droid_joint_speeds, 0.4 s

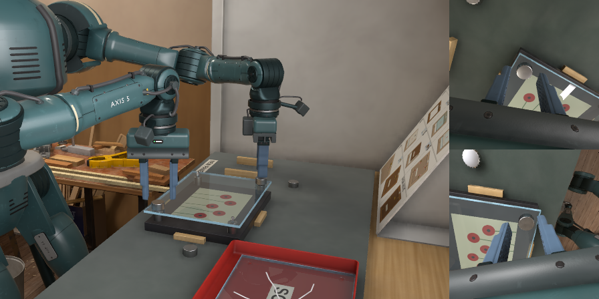R joints 72 30 -76 103 76 -98 138, 433 -92 88, 0 0 -100, -93 -38 0, 40. L joints 76 18 -73 63 72 -95 -121, 580 121 89, 1 0 -100, 29 -96 0, 40. Torso joints 418. Base. Camera 810 -882 431, -29 91 -28, 95 31 2

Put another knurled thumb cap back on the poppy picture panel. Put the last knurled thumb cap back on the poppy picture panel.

[0.06, 0.17, -0.01, 0.12, -0.15, 0.19, -0.90, 0.64, -0.13, 0.24, 0.23, 0.37, -0.30, 0.13, 2.03, 0.64, 0.001, 0.000, 0.000, 0.000]
